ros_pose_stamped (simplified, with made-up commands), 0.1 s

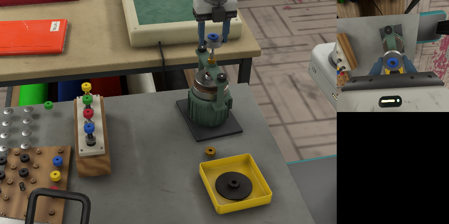R 551 34 287, 0 0 -100, -100 1 0, 55. Base. Camera 920 1184 1020, -16 -75 -64, -98 21 0
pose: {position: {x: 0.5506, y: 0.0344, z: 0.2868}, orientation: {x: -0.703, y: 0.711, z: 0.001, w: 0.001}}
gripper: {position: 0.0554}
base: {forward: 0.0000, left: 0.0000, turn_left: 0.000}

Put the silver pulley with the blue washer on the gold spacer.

pose: {position: {x: 0.5505, y: 0.0354, z: 0.2826}, orientation: {x: -0.702, y: 0.712, z: 0.000, w: 0.000}}
gripper: {position: 0.0456}
base: {forward: 0.0001, left: 0.0000, turn_left: 0.000}
